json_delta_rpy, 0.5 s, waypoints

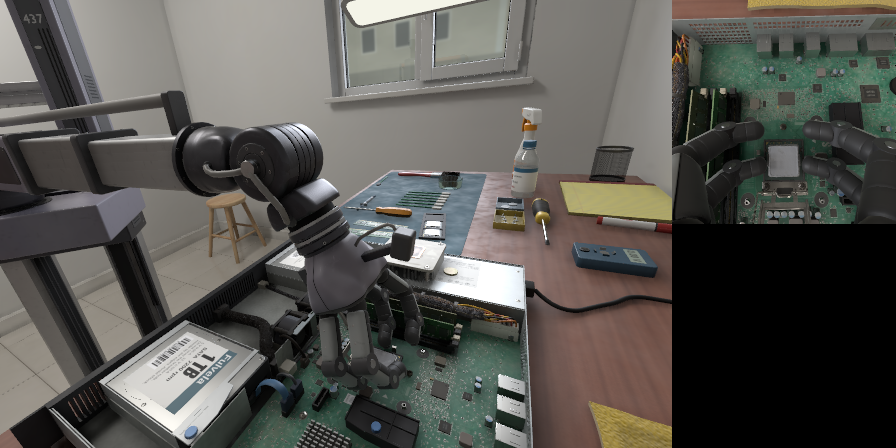R 671 670 784, 34 34 -88, 71 -70 0, 32, tips 19 -24 131, 18 24 131, -18 24 131, -18 -24 131. Camera 894 562 1048, -90 23 -37, 28 96 -9

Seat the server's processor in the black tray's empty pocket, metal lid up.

{"arm": {"position": {"x": 0.0, "y": 0.0, "z": -4.0}, "rotation": {"roll": -1.3, "pitch": 1.3, "yaw": 0.0}, "grip": 0.20, "thumb": {"thumb_x": 0.0, "thumb_y": 6.0, "thumb_z": 0.0}, "index": {"index_x": 0.0, "index_y": -6.0, "index_z": 0.0}, "middle": {"middle_x": 0.0, "middle_y": -5.4, "middle_z": 0.4}, "ring": {"ring_x": 0.0, "ring_y": 5.5, "ring_z": 0.4}}}
